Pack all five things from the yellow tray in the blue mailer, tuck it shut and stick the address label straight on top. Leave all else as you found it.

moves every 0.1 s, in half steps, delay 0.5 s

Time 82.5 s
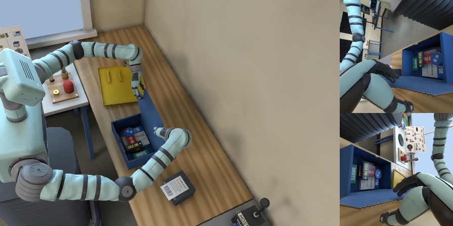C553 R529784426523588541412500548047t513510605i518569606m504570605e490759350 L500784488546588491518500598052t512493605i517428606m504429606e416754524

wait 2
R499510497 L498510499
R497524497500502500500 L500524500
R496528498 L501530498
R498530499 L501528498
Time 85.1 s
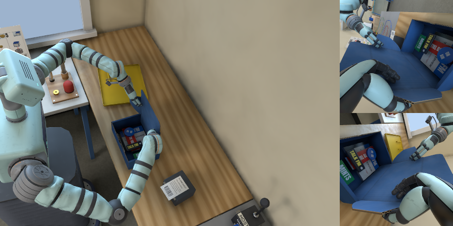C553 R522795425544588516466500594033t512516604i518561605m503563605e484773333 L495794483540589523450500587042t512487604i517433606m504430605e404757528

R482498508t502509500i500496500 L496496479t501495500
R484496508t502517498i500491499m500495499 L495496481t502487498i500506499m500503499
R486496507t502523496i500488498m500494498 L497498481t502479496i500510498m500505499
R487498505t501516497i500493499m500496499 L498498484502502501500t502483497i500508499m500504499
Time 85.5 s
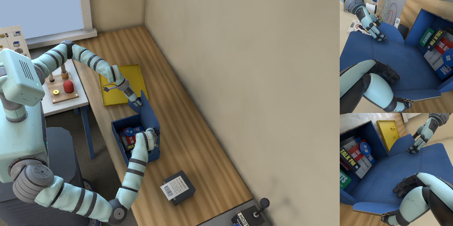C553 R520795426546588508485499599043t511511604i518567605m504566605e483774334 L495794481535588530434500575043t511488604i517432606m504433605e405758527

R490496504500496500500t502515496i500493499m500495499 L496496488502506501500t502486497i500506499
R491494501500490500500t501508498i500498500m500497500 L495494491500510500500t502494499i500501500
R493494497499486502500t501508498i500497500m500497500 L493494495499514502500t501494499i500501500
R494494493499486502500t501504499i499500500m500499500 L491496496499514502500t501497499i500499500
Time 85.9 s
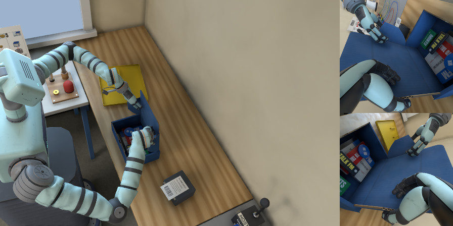C553 R517795428546588507486499599032t512517604i518561605m504563605e483775335 L494794477535589531433500574036t512485604i517437605m503435605e407759526

R495494491502486501500t501506498i500499500 L492496499497514501500t501494498i500501500
R495496491502486501500t501503499i500501500 L491496501497514501500t501497499i500499500
R497498492499492502500t501505499i500499500 L493496501500508500500t501495499i500501500
R499498493t500503499i500501500 L495496502t501498499i500499500
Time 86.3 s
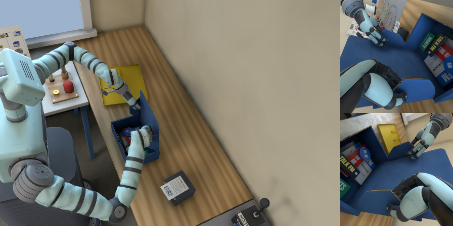C553 R515795429546589509481500598015t513528602i518553604m504558604e483775335 L494794475536589529437500578021t513475603i517444604m503438604e407759526

R499496493t501505499i500499500 L494496504t501495499i500501500
R499496491t501506498i500498499m500499500 L494496504t501494498i500501500m500501500
Rt501512496i500492498m500493499 Lt501487496i500508498m500508499
Li500508498
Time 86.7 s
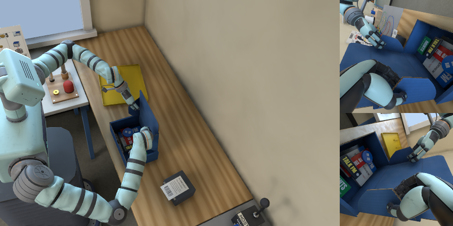C553 R514795428543589514471499596013t513529602i517553604m504557604e483774333 L492794475538589524445501584021t513474602i517443604m503438604e405758527

Rt501507498i500496499m500495499 Lt501491498i500505499m500506500
Rt501507498i500497500m500497500 Lt501493499i500503500m500503500
Rt501508497i500496499 Lt501493498i500502500m500502500
Rt501510497i500495499m500497500 Lt501490497i500505499m500505499
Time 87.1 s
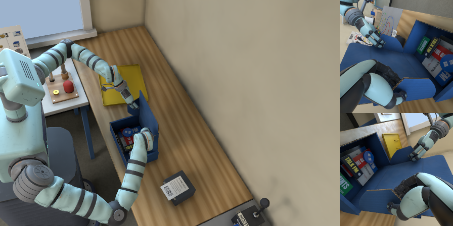C553 R515795426543589514471499596010t513531602i517552603m504557604e483774332 L491794476538589524446500584018t513472602i517444604m503439604e404757528

Rt501511496i500494498m500496499 Li500505499
Ri499493498 Lt501490497i500505499m500504500
Rt502511496m500497500 Lt501490496i500506498m500503500
Rt502512495i499492497 Lt501489496m500503500
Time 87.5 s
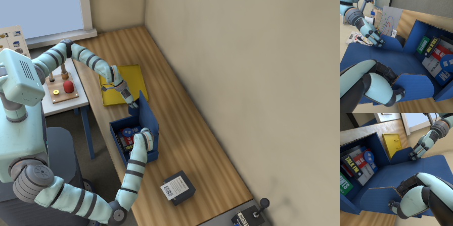C553 R515795426543589514471499596001t513535601i517547603m504551603e483774332 L491794476538589524446500584005t514467601i517451603m503446603e404757528

Li499507498m500503500
Rt502513495i500491497m500497499 Lt501488496
Lt501488495i499508497m500502499
Lt501487495i500509497m500503499
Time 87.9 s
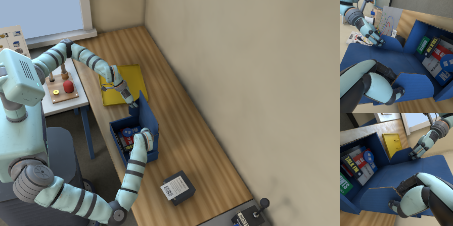C553 R515795426543589514471499596000t513536602i517547603m504547603e483774332 L491794476538589524445500584000t514465602i518453603m503451603e404757528

R496498498501500498500t502514494 L497498497t501486494
R492504494502500494500i500491496 L490504494502500494500
R482510491506500490500t502515493 L480510490505500489500
R473516487509500482500 L473516487508500482500
R467522484511500479500 L467522484509500478500
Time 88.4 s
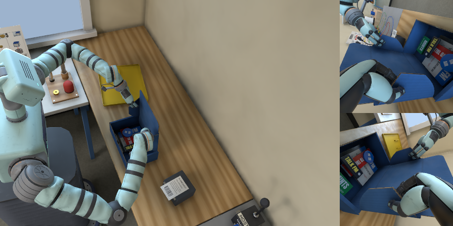C553 R515795426543589514471499596000t513535602i517546604m504547603e483774332 L491794476538589524445500584000t514464602i517453603m503453603e404757528

R466526484512498477500 L466528482510502476500
R466530484513498475500 L466532482511502474500
R467534484513500473500 L467534484511500472500
R469538485515500474500 L471538486511500472500
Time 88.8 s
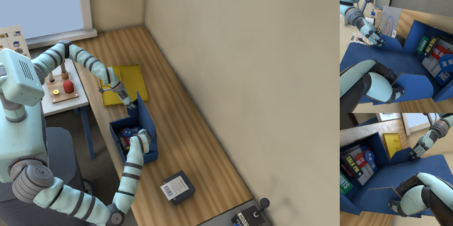C553 R512796425548586517471498596000t513535602i517546604m504546603e482776330 L489796475544586526445502584000t513464602i517454604m503454603e402758528

R473540487514498476500 L475540487511500472500
R474542489513498475500 L475542487511500472500
R476540490513500475500 L477540488511500474500
R480538492512500477500 L480538490512502477500
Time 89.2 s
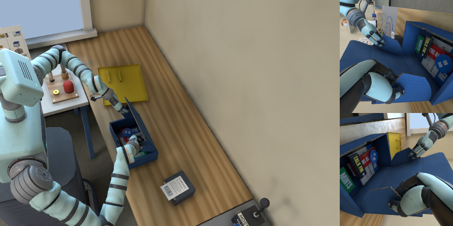C553 R505801422563573525470494595000t513536602i518546604m504546603e472786322 L481801472559574532447506585000t513464602i517454604m503454603e392768527

R483536493510498480500 L486536492510502480500
R487530495509498484500 L489530495506500485500t503485494i500510496m500502500
R493514497503500493500 L494514498503500493500
R498498499 L500498500500500500500
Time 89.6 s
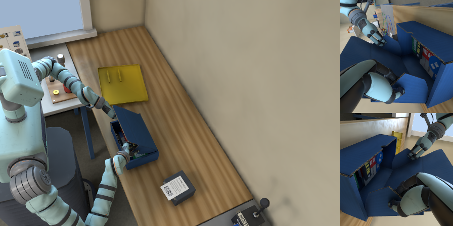C553 R500810419575557532467490594000t513536602i518546604m504546603e458797316 L476809469573557537449510585000t513464602i517454604m503454603e379782521

R504482502496500509500i499490496m500498500 L504482502497500507500
R508470501492502514500 L507472503495498513500
R510466502491502516500 L510468506493498517500
R512468503491500516500t502511496i500493497m500498500 L510470506492500518500t501489495i499507497m500502499
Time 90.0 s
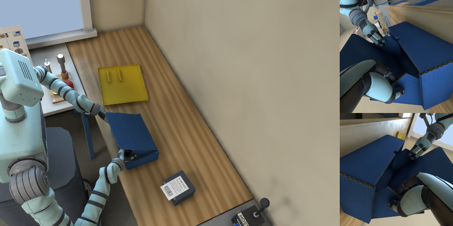C553 R497816418582544536465488593000t513536602i518546604m504546603e446803313 L474816468580545540451511586000t513464603i518454604m503454604e368792512

R510474502492500514500t501503499i500498499m500499499 L508476506494500515500t500497499i500502499m500501500
R506480500495500511500t500499500i500501500m500500499 L505480504495500511500t500501500i500499500m500499500
R504486502498500506500i500502500m500501499e512496507 L504486502t501501500i500498500m500499500
R502492501498500504500t500499500i500503500m500502500 L502492501498500504500t501501499i500497500m500498499
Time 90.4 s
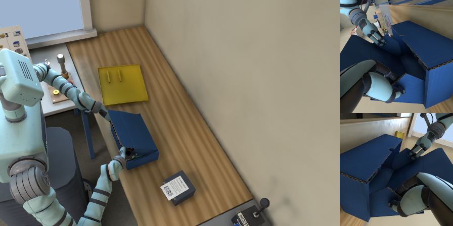C553 R499813418579551534467490594000t513536602i517546604m504547604e449801313 L475812469577551539449511586000t514464603i519454604m503453604e371789515

Rt500499499i500503500m500503500 Lt501501500i500497501m500497500
Rt500493500i500507501m500507501 Lt501507500i500493501m500493500
Rt501490501i501507501m500507501 Lt500511501i500492501m500492501
R498496499t501488501i501506501m500506501 Lt500512501
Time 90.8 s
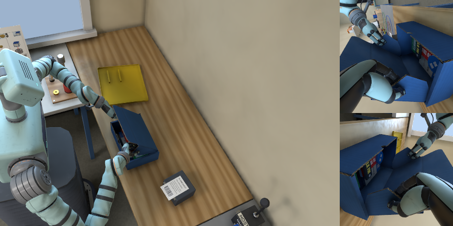C553 R501808419574560531468491594001t513533603i517547604m504547604e458796315 L476808470571560537449509585001t513466603i519453604m503452605e378781521

Rt501492501i501504501m500504501 Lt500508501m500496501
Rt500497500 Lt500502500i499498500
R495498496 L495496496
R479496489t500501500i500501500 L479494489
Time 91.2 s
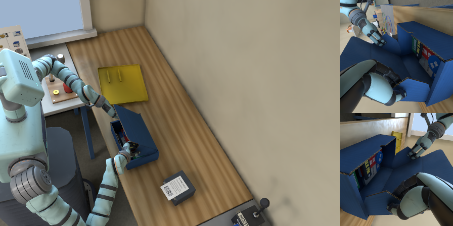C553 R501808419573561531468491594011t512528603i517552604m504552604e458796315 L477807471570561536448509585011t513472604i519448605m503448604e379780522

R460492481m500501500 L461492484t499500500i500499500m500499500
R449486481504502500500 L452492485497498501500
R449484488509506504500t500498501i500502500m500503500 L450496496494496504500t500503500i500496500m501496500
R455480499518512509500i500502500m500502500 L456502523485490509500t500504500i500495500m501495500
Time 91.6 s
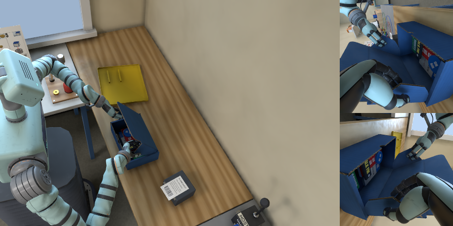C553 R501808419573561531468491594024t513520604i518557606m504557605e458796315 L477807471570561536448509585025t513480604i518443605m503443605e379780522

R461478510526516511500t500497500i500504500m500503500 L466508545475484513500t500503500i500497500m500497500
R462476513530518512500 L473510554472484516500t500507500i500494500m500494500
R464474513530518512500t500498500m500502500 L482510553472484516500t500503500i500497500m500497500
R466472514531518513500t500497500i500502500m500503500 L498506547472482515500t500508500i500492500m500492500
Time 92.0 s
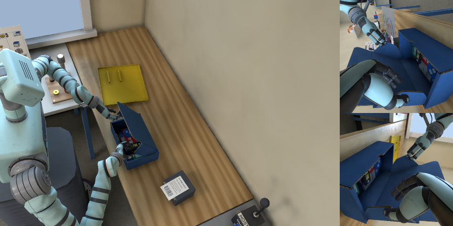C553 R492806416573561531469489594024t513521604i518558605m504558605e453798312 L468807468569562536447510585025t513480604i518442605m503442605e374781521

R468468515531518513500i500502500 L514504540474482515500t500502500i500498500m500498500
R473466517530518512500 L527502535473484517500t500507500i500494500m500494500
R477466519530518512500 L536500532472484516500t500502500i500498500m500498500
R478464521530518512500e434512555 L543498531472484515500t500507500i500493500m500493500
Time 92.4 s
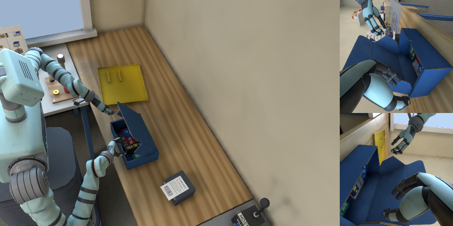C553 R483802418571561534483468593031t513518604i518561605m504561605e439807316 L461809478558575530437518576036t513485604i518436605m503436605e363772525

R479460524530518512500e440508557 L548498531474484515500t500502500i500498500m500498500
R482458523531518513500e432502565 L549498529473484517500t500507500i500494500m500494500
R483464521528516511500e441498558 L543496526475484513500t500506500i500494500m500494500
R489478511515510506500e502500512 L522496514486490507500
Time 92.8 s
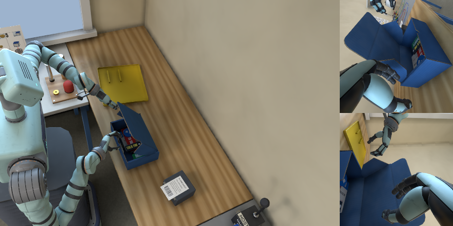C553 R477795422570560538500446584035t513515604i518563606m503563605e422814326 L464811486545587519426525562047t512490604i518431605m503431605e365764528

Re565504468
Re593500452 L500496496500500500500
R499498497e603492454
Re610482459
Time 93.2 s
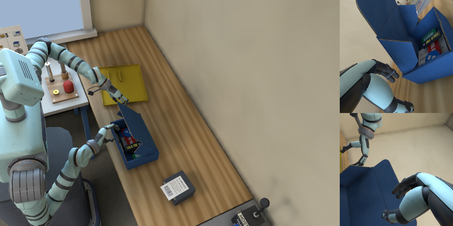C553 R473787428570558542517429569036t513515604i518563606m503564605e407816339 L475812493532595504415526546057t512495604i518426605m503426605e375760531

R498498499502500501500e610474465 Lt500501500m500499500
R495486507511504505500e559488498 L513498510491496505500t500503500i500497500m500497500
R489470515522512509500e489510541 L535498521480488511500t500501500i500499500m500499500
R486464522527516513500e451518560 L544500525474484515500t500505500i500495500m500495500
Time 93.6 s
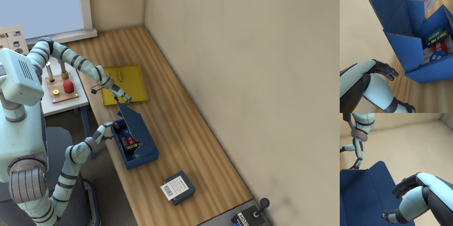C553 R472785429570557542520427565036t513515604i518563606m503564605e416816336 L477812494530595501414526543065t512499604i518421605m503421605e378759531

R488468523529518514500e444514563 L545502521472484516500t500501500i500499500m500499500
R496472526530518512500 L548504514472484515500t500505500i500495500m500495500
R503476534530516512500 L554506505474482515500
R513482536528516511500e477498562 L561508493474482515500
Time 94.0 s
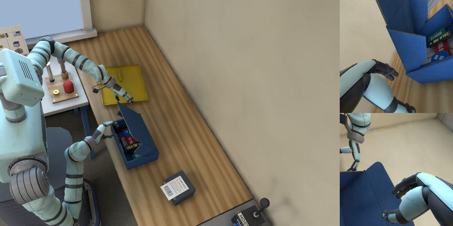C553 R472783430570556544524424560036t513515604i518563606m503564605e435813331 L479812496527596497412526539068t512501604i518420605m503420605e379759531

R519492534524514510500e500494548 L566514482474484515500
R515496521515510506500e507494529 L569516470474484515500
L570518462472482515500
R499498497503500499500 L570518457474482515500
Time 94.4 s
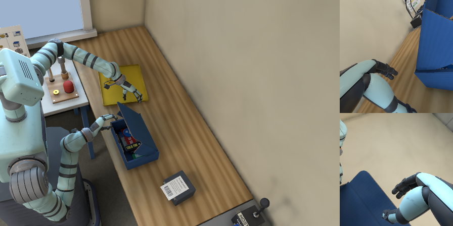C553 R470777437570554546539416538036t513515604i518563606m503564605e424816345 L490814500516596479405521523076t512505605i518416605m503416606e390760530

L566520456474482515500
L557522450478484512500
L549522444486490507500
L536522439494494504500
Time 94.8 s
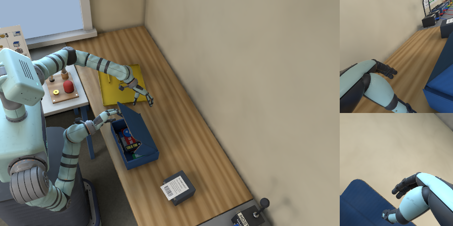C553 R474776443571552547547415522036t513515604i518563606m503564605e422815356 L505818495508591460401512507080t512507604i518414605m503415606e405766524

L526522433
L517518438
L512514449
L507508468
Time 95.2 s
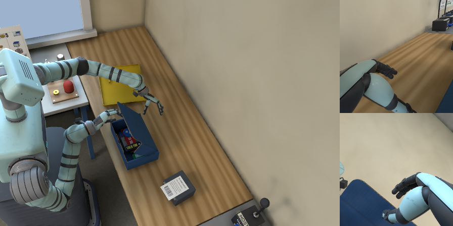C553 R474776443571551548547414521036t513515604i518563606m503564605e422815356 L519823484504583444400501494080t512507604i518414605m503414606e421772514

L501500487
hold
hold
R507504505t500501500i500499500m500499500e522498500 L493498497
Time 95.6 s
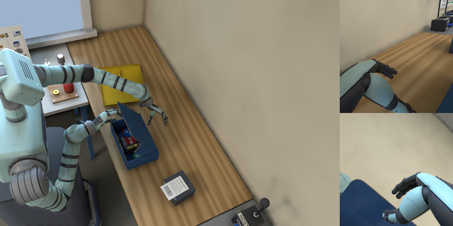C553 R474776443572551548547414521036t513515604i518563606m503564605e422815356 L525827471504582443400499492080t512507604i518414605m503414606e428775506

R515510511e539496501 L489498495
R521512513t500505499i500496499e532496502 L489496495
R520514515499498502500t500502500i500498500m500498500e520496504 L488496497500498500500
R518512514t500505499i500496499 L488496497
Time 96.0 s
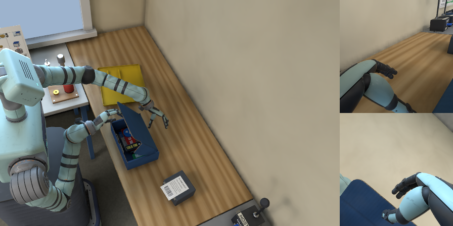C553 R474776443571551548547414521036t513515604i518563606m503564605e422815356 L525828468504582443400500492080t512507604i518414605m503414606e430776503

R515508511t500500501i500500501 L488496497
R507504503t500504500i500497500m500498500
R501500498t500498500i500501500m500499500 Lt501502500
R499498497t500499500
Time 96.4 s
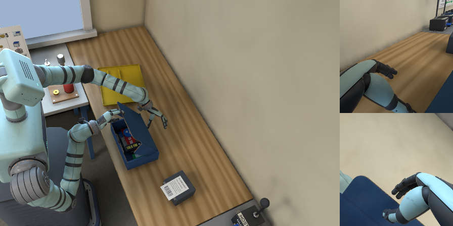C553 R478779446571551548547414521032t513517604i518561605m504563605e427814356 L523829468504582443400500492080t512507604i518414605m503414606e428776505

Rt500502500i500497500m500497500 L497496497t501503499
Rt500503500i500498500m500499500
Rt501513498i500492499m500496499 Lt501503499
Rt500502500i500498500m500497500
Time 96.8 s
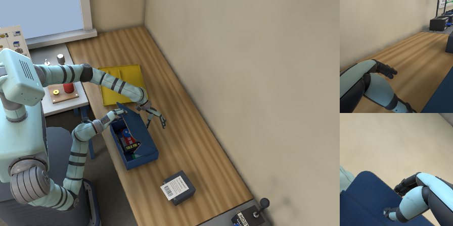C553 R480781448571552548547415522027t513520604i518559605m504561605e429814357 L522829468505582443400500491078t512505605i518414605m503414606e427776507

Rt500509498i500494499m500496499 Lt502503499
Rt499496501i500501501m500499501 Lt501503499
Rt500503500i500498500m500499500
R499496497501500498500t501510497i499493498m500496499
R497498497502500496500t500502501i500497500m500496500
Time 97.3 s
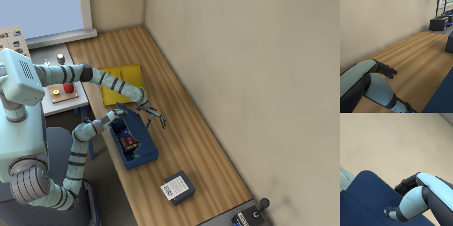C553 R480781448571552548547415522022t513523604i518557605m504558605e429814357 L522829468505582443400500492079t512506604i518414605m503414606e427776507

R497498497502500494500t500502500i500498500m500498500
R499498497504500495500t500506498i500495499m500497499
R499498497504500495500t502519492i499486495m500493497
R497498497503500493500t503525487i499482492m500490496
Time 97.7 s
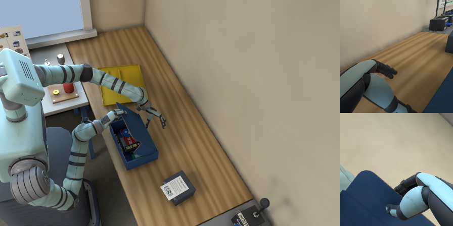C553 R480781448571552548547415522016t513526604i518554605m504556605e429814357 L522829468505582443400500492080t513507604i518414605m503414606e427776507

Lt501501500
Rt503521489i500483492 Lt500499501
Ri500482491m501493497
hold
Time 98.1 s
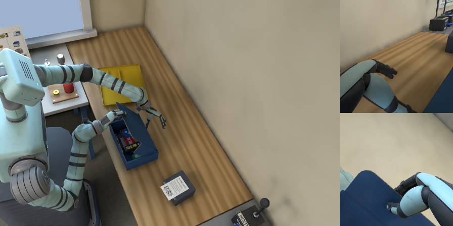C553 R480781448572548549544413521006t513532603i518549605m504552605e430814356 L522829468505582443400500492080t513507604i518414605m503414606e427776507

R499496497t503521489i501481491
hold
R495500496504500491500
R490508494513500475500
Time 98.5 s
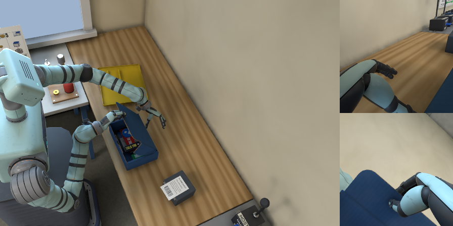C553 R480781448574546550542411520000t513537601i516547604m503548603e430814355 L522829468505582443400500492081t513509604i518414605m503414606e427776507

R488514493516500466500e521498470
R488516493516500466500e528496475
R488516493516500466500 L499496497
R489518495516500466500
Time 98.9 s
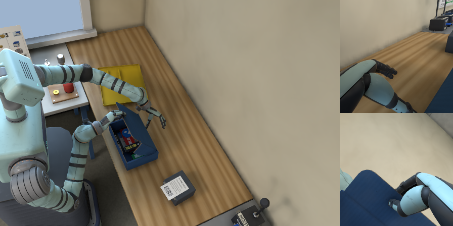C553 R480781448574546550542411520000t513537602i517547604m504547603e430814355 L522829468505582443400500492080t513507604i518414605m503414606e427776507

R493518497516500466500
R495518496517500464500
R495518496513500469500
R497518497510500476500
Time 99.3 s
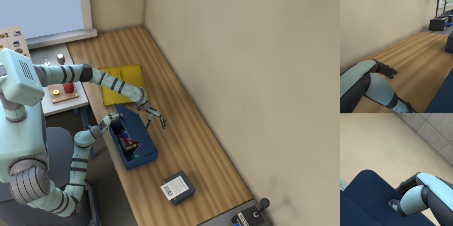C553 R478783447582523553521403510000t514537602i517547604m504547603e434814349 L522829468505582443400500492080t513507604i518414605m503414606e427776507

R496516498506500485500
R498514499 Lt500501500
R501516498501500498500
R503518499t502519490m500492496
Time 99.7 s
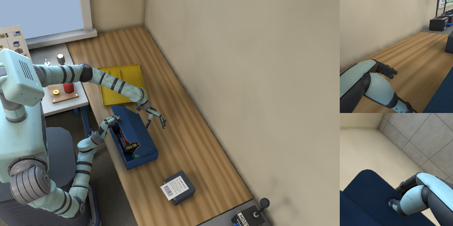C553 R476787446584495554496400497000t514537602i517547604m504547603e438812348 L522828468505582443400500492080t513507604i518414605m503414606e427776507

R506518502 Lt501503499
R507518503 Lt501504499
R508518501 Lt501506498
R510518502 Lt502508498
